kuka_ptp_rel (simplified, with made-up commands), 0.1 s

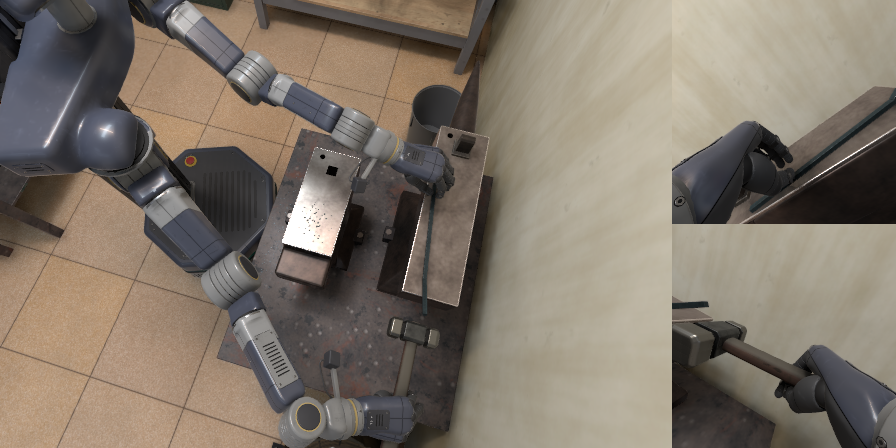R joints 55 73 15 26 44 -67 -53, 584 -685 806, 49 15 -86, 86 -24 45, 0, tips 9 54 118, 19 39 118, 6 42 78, -10 36 69, -23 36 63. L joints -42 82 -6 20 -24 -43 33, 690 -278 864, 43 -18 -88, -82 33 -47, 6, tips 15 -36 124, 21 -57 126, 4 -57 125, -13 -58 122, -28 -60 110. Torso joints 354. Camera 447 -604 1646, 3 32 -95, 100 -8 0

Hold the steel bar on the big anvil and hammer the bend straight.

R: PTP_REL {A1 0.17, A2 2.05, A3 -0.19, A4 -0.18, A5 -0.40, A6 -1.10, A7 1.66}
R: GRIP(0.2)
L: GRIP(6.1)
